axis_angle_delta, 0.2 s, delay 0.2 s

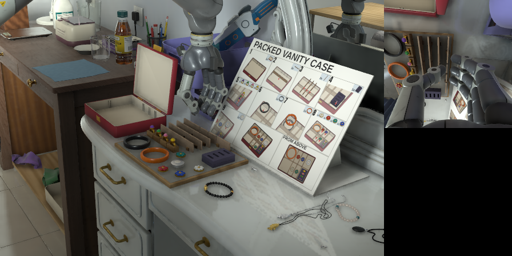R 711 203 98, 0 0 -100, 98 17 0, 9, tips 0 -17 175, 30 15 178, 0 16 178, -30 15 178. Camera 101 -1038 613, 39 83 -39, 91 -42 2

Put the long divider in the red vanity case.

position: 0.3 -0.1 -0.2; rotation: 0.31 -0.94 0.13 0.5; gripper: 0.4; thumb: 0.0 0.2 0.0; index: 0.0 -0.2 0.0; middle: 0.0 -0.2 -0.1; ring: 0.0 -0.2 0.0
